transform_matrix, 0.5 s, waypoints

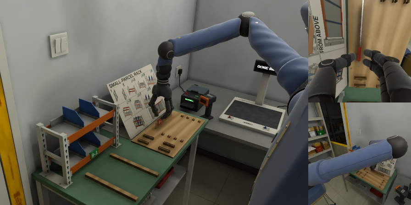R 735 -363 72, -1 0 -100, -100 -1 1, 20, tips 0 -22 176, 15 20 178, -15 20 178. Base. Camera 150 787 769, 43 -79 -44, -86 -51 6
matrix: 0.009 -1.000 -0.009 0.735 -1.000 -0.009 0.003 -0.363 -0.003 0.009 -1.000 0.072; gripper: 0.020; thumb: 0.000 -0.022 0.176; index: 0.015 0.020 0.178; middle: -0.015 0.020 0.178
base: 0.000 0.000 0.000

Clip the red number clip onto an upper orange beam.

matrix: 0.009 -1.000 -0.009 0.735 -1.000 -0.009 0.003 -0.363 -0.003 0.009 -1.000 0.049; middle: -0.015 0.021 0.177
